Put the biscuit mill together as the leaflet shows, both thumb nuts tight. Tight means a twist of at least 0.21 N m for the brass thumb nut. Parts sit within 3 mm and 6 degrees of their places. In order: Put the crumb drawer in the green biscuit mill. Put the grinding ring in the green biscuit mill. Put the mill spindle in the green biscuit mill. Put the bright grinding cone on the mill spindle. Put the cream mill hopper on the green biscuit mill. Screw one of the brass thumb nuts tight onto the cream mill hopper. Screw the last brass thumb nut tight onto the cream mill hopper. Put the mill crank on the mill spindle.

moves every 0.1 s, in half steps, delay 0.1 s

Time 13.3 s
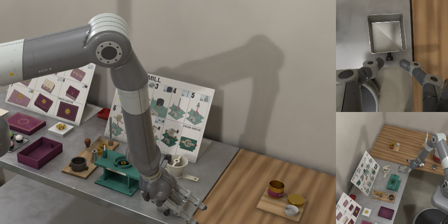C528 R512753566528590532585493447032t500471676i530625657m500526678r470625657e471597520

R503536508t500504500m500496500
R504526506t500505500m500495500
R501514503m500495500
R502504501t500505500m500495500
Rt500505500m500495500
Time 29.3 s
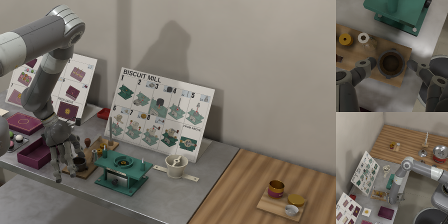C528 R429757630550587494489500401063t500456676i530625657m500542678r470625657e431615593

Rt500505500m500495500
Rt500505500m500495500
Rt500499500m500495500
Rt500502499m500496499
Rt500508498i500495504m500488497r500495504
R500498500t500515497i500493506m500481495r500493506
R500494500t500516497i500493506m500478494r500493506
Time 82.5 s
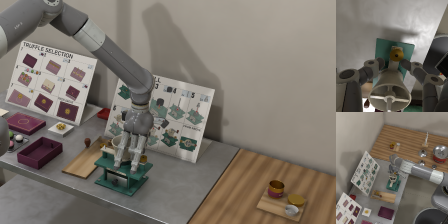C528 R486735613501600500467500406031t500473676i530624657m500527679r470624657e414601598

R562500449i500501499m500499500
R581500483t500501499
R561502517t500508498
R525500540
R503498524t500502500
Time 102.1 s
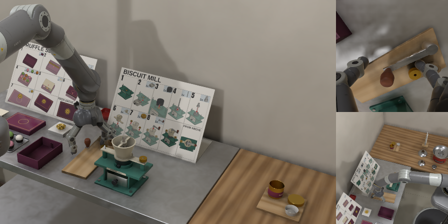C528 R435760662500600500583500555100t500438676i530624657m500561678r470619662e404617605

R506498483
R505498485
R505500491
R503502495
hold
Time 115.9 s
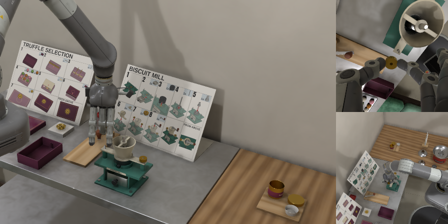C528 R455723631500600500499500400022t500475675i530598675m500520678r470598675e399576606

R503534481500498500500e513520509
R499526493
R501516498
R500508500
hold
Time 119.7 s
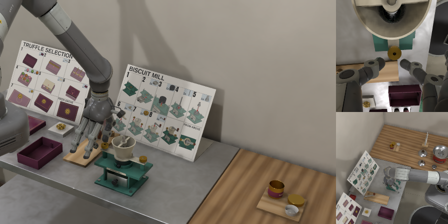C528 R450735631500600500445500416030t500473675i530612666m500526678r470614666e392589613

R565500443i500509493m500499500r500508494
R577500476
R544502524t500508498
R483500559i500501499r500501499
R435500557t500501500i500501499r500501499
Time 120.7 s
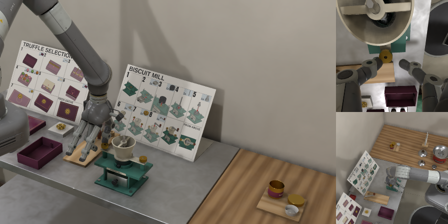C528 R453735626501600501446501416037t500465677i530624657m500525678r470624658e394586612

R545502525t500509498
R485498560t500504499
R435500557t500501500
R428500517m500496499
R458500468m500492498
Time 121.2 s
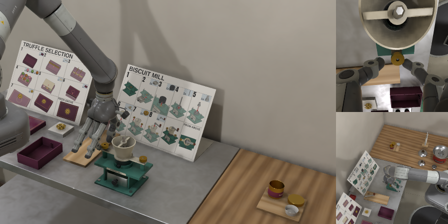C528 R453735633500600500446500416033t500472676i530624657m500529679r470624658e395590613

R516500438m500498499r500501499
R562500444
R574502477
R545502525t500509498
R485498560t500504499
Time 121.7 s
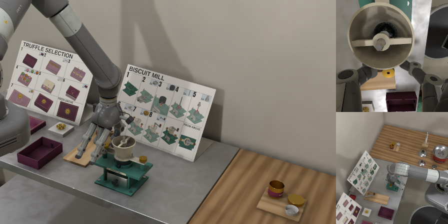C528 R461735625500600500445500416032t500470676i530624657m500525678r470625657e400588612

R435500557
R427498517t500501500
R458498468t500499500m500492499
R516502438m500498500
R564500445
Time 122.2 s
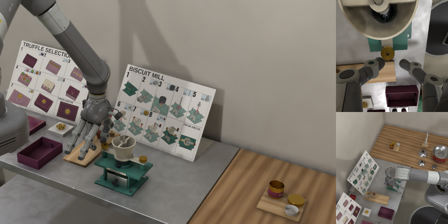C528 R450735628500600500445500416031t500471676i530624657m500525678r470625657e392588612

R576502478t500504499
R544502524t500509498
R483498559t500504499
R435500557
R428500517
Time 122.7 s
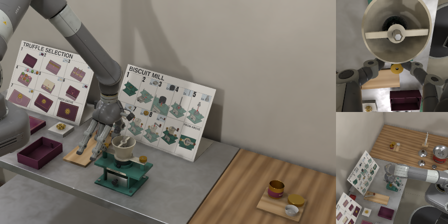C528 R458735630500600499445499416037t500472676i530624657m500533680r470625657e399590613

R452498471m500492498
R478500464m500498499
hold
Rm500501500
hold
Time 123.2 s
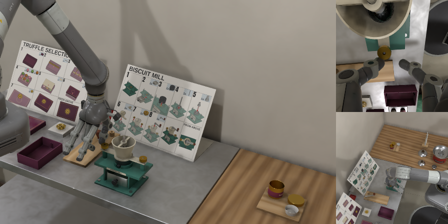C528 R449735628500600500445500416030t500472675i530624657m500525678r470625657e392587612

R505498494
R539500473
R571500458
R581500478t500503500
R548502520t500508499
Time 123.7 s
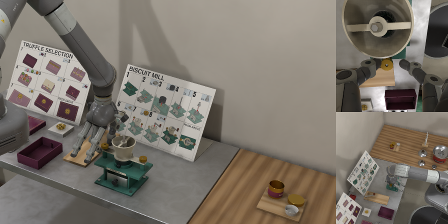C528 R458735624500600500446500416035t500467676i530624657m500526678r470625657e398586611

R484498557
R433500558t500501500
R428500517
R459500466m500493499
R517500437
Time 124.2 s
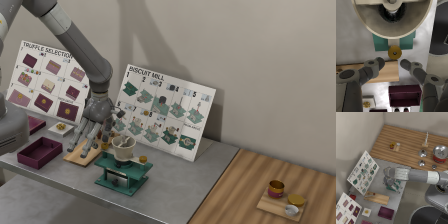C528 R450735631500600500445500416031t500473676i530624657m500527678r470625657e392589613

R562500444m500499500
R576502478
R545500525t500509498
R485498560t500504499
R435502557
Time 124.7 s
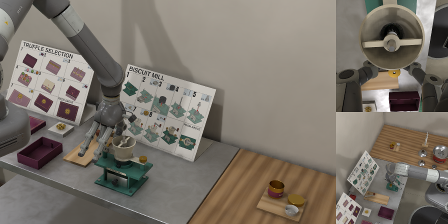C528 R461735628500600500445500416031t500472676i530624657m500526678r470625657e401589612

R427500517
R458498468t500499500m500492498e474478494
R516500438t500499500m500498500
R562500444t500499500
R576502478t500505499
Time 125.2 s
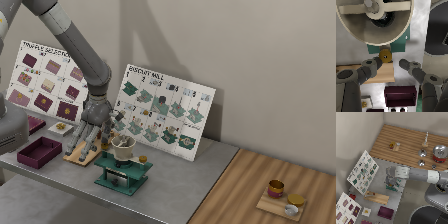C528 R453735626500600501446501416038t500465677i530624657m500525678r470625657e393587612

R545502525t500509498
R485498560t500504499
R435500557
R427498517
R456500467m500492498
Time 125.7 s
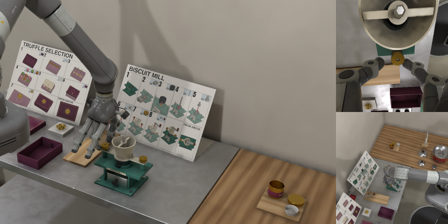C528 R453735633500600500445500416034t500472676i530624657m500529679r470625657e394591613

R518500438m500498499
R565500443
R576502478
R543502526t500509498
R483498559t500503499
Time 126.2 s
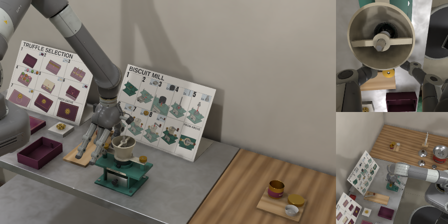C528 R461736625500600500445500416032t500471676i530624657m500525678r470625657e400588612

R435500557t500501500
R428498517
R458498468m500492499
R517500437m500498500
R565500443
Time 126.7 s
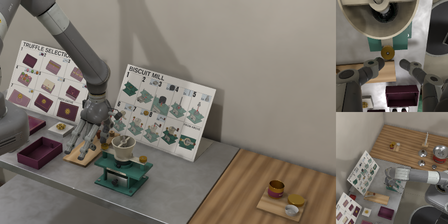C528 R450735628500600500445500416031t500472676i530624657m500525678r470625657e391588613

R576502478
R544502524t500509498
R485498560t500504499
R435502557t500501500
R428500517
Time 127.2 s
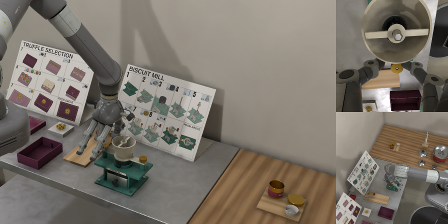C528 R458736630500600499445499416037t500473676i530624657m500533680r470625657e398591613

R458498468m500492498
R516500438m500498499
R562500444
R576502478t500504499
R546502524t500509498
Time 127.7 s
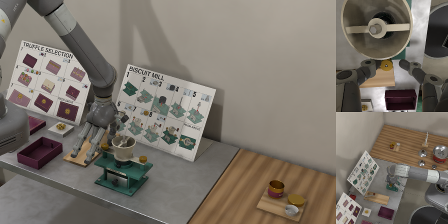C528 R458736623500600500445500416035t500467677i530624657m500525678r470625657e397587612

R486498558t500504499
R435500557t500501500
R428500517m500496500
R451500473m500492499
R478500464m500498500
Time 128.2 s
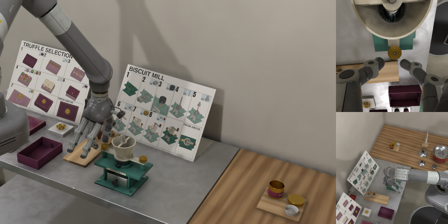C528 R450736631500600500445500416031t500472676i530624657m500527678r470625657e392590613

hold
hold
hold
R539498473
R573498454
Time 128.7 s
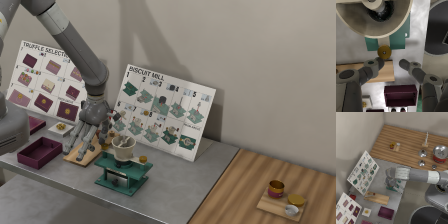C528 R449736628500600500445500416030t500472676i530624657m500525678r470625657e391587612

R579500477
R547502522t500509498
R485500560t500504499
R434502559
R428498517
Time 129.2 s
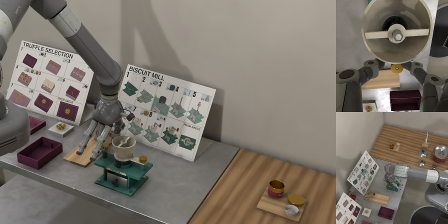C528 R458736631500600499445499416038t500472676i530624657m500533680r470625657e398591613

R459498466m500492498
R517500437m500498500e522482491
R562500444
R576502478
R548502520t500509498
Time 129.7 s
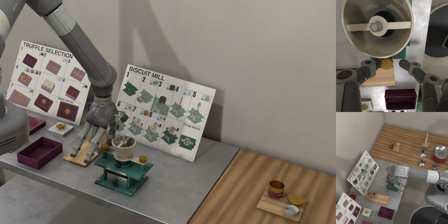C528 R458735624501600500446500416035t500467677i530624657m500525678r470625657e397587612

R487498556t500503499
R435500557
R424500517m500497499
R455500468m500492497
R516500438m500498499
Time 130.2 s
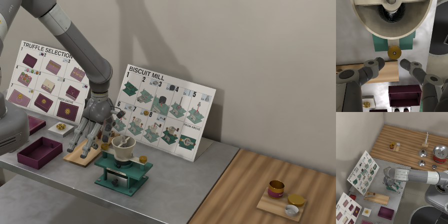C528 R450736631500600500445500416031t500472676i530624657m500527679r470625657e392590613

R565500443
R579502477
R548504520t500508499
R485498555500490500500
R433500553500476500500t500501500
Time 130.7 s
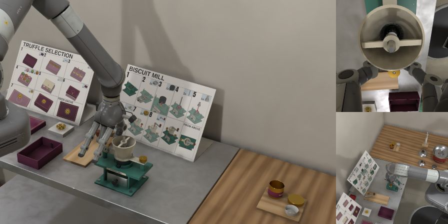C528 R461735628500600500446500416031t500472676i530624657m500525678r470625657e400590613

R427500510500472500500
R458498463501470498500m500493499
R506500465500470500500m500498500
R542500492500468500500t500504500m500496500
R538502504500468500500t500501500m500495500
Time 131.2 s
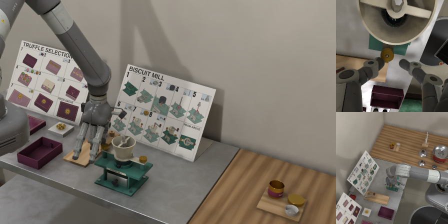C528 R452735627500600500472500404031t500471676i530624657m500525678r470625657e396585611

R516504499499472502500t500501500m500495500
R501500498500482500500m500495500
R500500500m500495500
R500502500500500500500m500495500
R500500500500506500500t500505499m500494498r500499501
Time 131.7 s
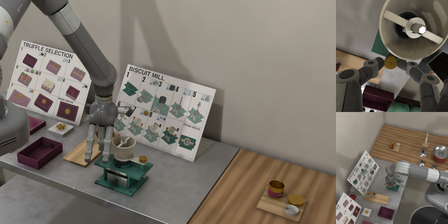C528 R456736627500600500489500401025t500472676i530624657m500520679r470625657e402585610

R500500500500528500500t500513496i500495505m500483493r500494505
R499500502500550500500t500521492i500493506m500472486r500493506
R499500502500562500500t500522491i500493506m500470485r500493506
R499500502500564500500t500522492i500492506m500469485r500492506
R500500500500564500500t500522492i500492506r500492506
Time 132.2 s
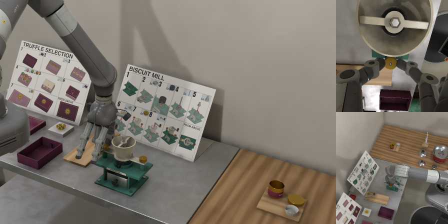C528 R455736628500600500452500412021t500474676i530618663m500518678r470618662e397588612

R500500500500560500500i500492506r500492506
R500498500500538500500i500492505r500492505
Ri500492505r500492505
R496500504t500521492i500492505r500492505
Ri500492504r500492504
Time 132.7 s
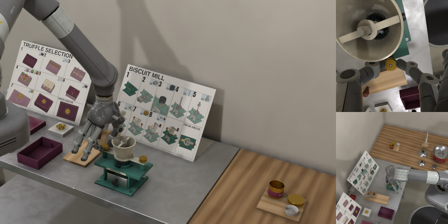C528 R456736627500600499425500434020t500475676i530606671m500518678r470606671e393592614

Rt500516494i500496502m500476489r500496502
Rt500505498i500501499m500491497r500501499
Rt500499500i500506497m500501500r500506497
Rt500498500m500502500
Rt500497500m500503500
Rt500497500
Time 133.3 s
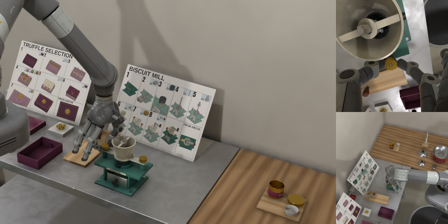C528 R456736628500600499425500434025t500473676i530605671m500521678r470605671e392592614

hold
Rm500501500
R501500498500494500500t500501500i500509494m500504500r500509494
R501500498500460500500t500502500i500513491r500513491
R501500498500422500500i500513490r500513490
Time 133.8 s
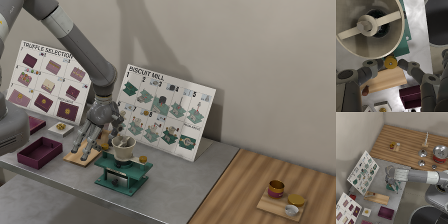C528 R455736628500600500426500432030t500470676i530608670m500523678r470608670e392592614

R504498497500408500500i500510492r500510492
R503498499500412500500
R502500501500446500500i500503497
R500500500500482500500
hold
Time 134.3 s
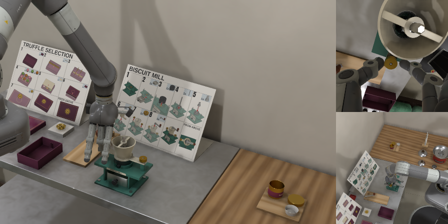C528 R456736628500600500488500401031t500471676i530623659m500526678r470623659e401586611

hold
Rt500504500i500502498m500495500r500502498
Rt500505500m500494500
R501500498t500501500
Rt500499500m500494500
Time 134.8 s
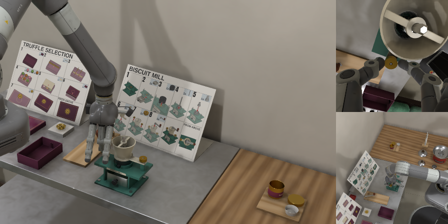C528 R456736628500600500489500401025t500473676i530624657m500522678r470625657e401586611

Rt500502499m500498499
Rt500510497i500498502m500488495r500497503
Rt500519494i500495504m500478490r500493506
Rt500524491i500492506m500470486
Ri500492506r500493506
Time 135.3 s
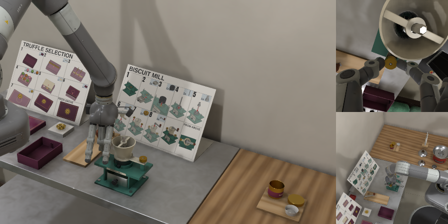C528 R456736628500600500489500401022t500474676i530621659m500519677r470621660e402586611

Ri500492506r500492506
R501498498500504500500i500492505r500492506
R501498498500526500500i500492505r500492506
R501498498500552500500i500492505r500492505
R498498499502564501500
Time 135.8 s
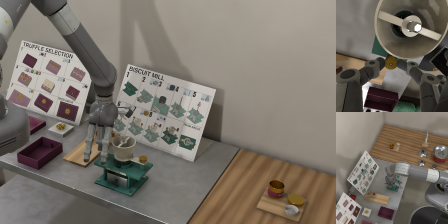C528 R456736628500600500476500403021t500474676i530609668m500519678r470611668e401586611

R498500499502564501500i500494504m500470486r500497502
R497500501500564500500i500494504r500496502
R497500501500564500500t500519493i500494504m500474488r500495503
R498500499500564500500t500520492i500493504m500472487r500497502
R496500503500558500500t500521492i500493503m500470486r500497501
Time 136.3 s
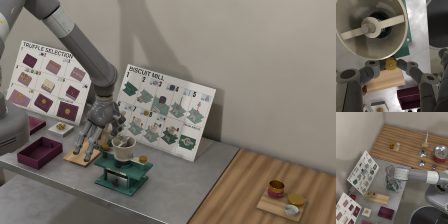C528 R456736627500600500425500434020t500475676i530600673m500519677r470602673e393591614

R495500506500536500500m500471486r500499500
hold
R495500506502502501500r500497501
hold
Rr500496502
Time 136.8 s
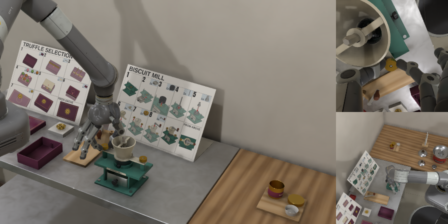C528 R456736627500600500412500452020t500475676i530594676m500519677r470599674e390594615

Rt500516494m500477490
Rt500505498m500492497r500501500
Rt500499500m500501500r500502499
Rt500498500m500502500
Rt500497500m500503500
hold
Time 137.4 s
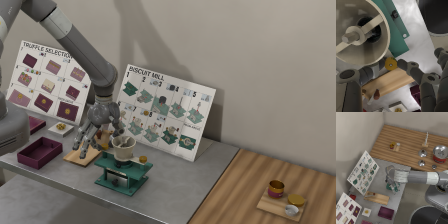C528 R455736628500600500412500452025t500472676i530594676m500521678r470599675e390594615

Ri500502499m500503500r500502499
Rm500502500
R501500498500494500500
R501500498500464500500
R501498498500434500500t500501500i500510495m500501500r500508495
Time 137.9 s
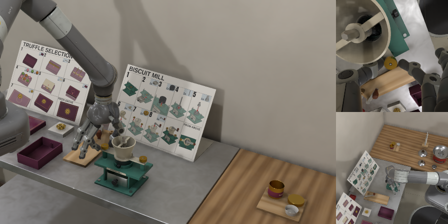C528 R455736628500600500415500447030t500471676i530596675m500524678r470600674e390593615

R503498499500420500500i500512494r500510494
R503500499500416500500m500501500
R502500501500416500500t500502500r500505497
R501500498500424500500t500501500
R501498498500454500500
